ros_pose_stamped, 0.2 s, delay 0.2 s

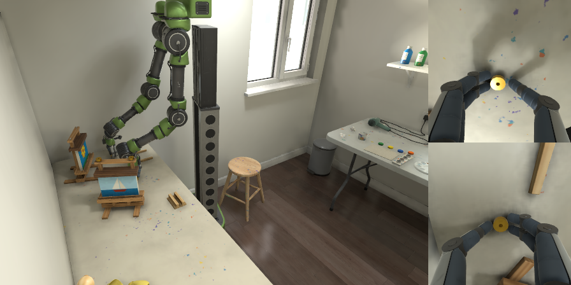R 505 -154 17, 0 0 -100, -47 88 0, 25, tips 0 -21 145, 12 22 146, -12 22 146. L 356 163 17, 0 0 -100, -53 -85 0, 30, tips 0 24 145, 12 -23 146, -12 -23 146. Base. Camera 284 1533 955, -26 -84 -47, -96 28 1
right_pose: {position: {x: 0.5046, y: -0.1538, z: 0.0167}, orientation: {x: 0.243, y: -0.970, z: 0.001, w: 0.001}}
right_gripper: {position: 0.0252}
right_thumb: {thumb_x: 0.0000, thumb_y: -0.0205, thumb_z: 0.1446}
right_index: {index_x: 0.0115, index_y: 0.0218, index_z: 0.1460}
right_middle: {middle_x: -0.0115, middle_y: 0.0218, middle_z: 0.1460}
left_pose: {position: {x: 0.3556, y: 0.1628, z: 0.0166}, orientation: {x: -0.961, y: 0.276, z: -0.001, w: 0.001}}
left_gripper: {position: 0.0299}
left_thumb: {thumb_x: 0.0000, thumb_y: 0.0240, thumb_z: 0.1450}
left_index: {index_x: 0.0115, index_y: -0.0230, index_z: 0.1464}
left_middle: {middle_x: -0.0115, middle_y: -0.0230, middle_z: 0.1464}
base: {forward: 0.0000, left: 0.0000, turn_left: 0.000}

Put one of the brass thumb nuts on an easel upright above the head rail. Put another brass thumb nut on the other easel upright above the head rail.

right_pose: {position: {x: 0.5045, y: -0.1539, z: 0.0167}, orientation: {x: 0.243, y: -0.970, z: 0.002, w: 0.002}}
right_gripper: {position: 0.0224}
right_thumb: {thumb_x: 0.0000, thumb_y: -0.0197, thumb_z: 0.1455}
right_index: {index_x: 0.0115, index_y: 0.0185, index_z: 0.1467}
right_middle: {middle_x: -0.0115, middle_y: 0.0184, middle_z: 0.1467}
left_pose: {position: {x: 0.3551, y: 0.1628, z: 0.0159}, orientation: {x: -0.961, y: 0.276, z: -0.001, w: 0.001}}
left_gripper: {position: 0.0236}
left_thumb: {thumb_x: 0.0000, thumb_y: 0.0205, thumb_z: 0.1450}
left_index: {index_x: 0.0115, index_y: -0.0192, index_z: 0.1464}
left_middle: {middle_x: -0.0115, middle_y: -0.0192, middle_z: 0.1464}
base: {forward: -0.0002, left: 0.0002, turn_left: 0.000}
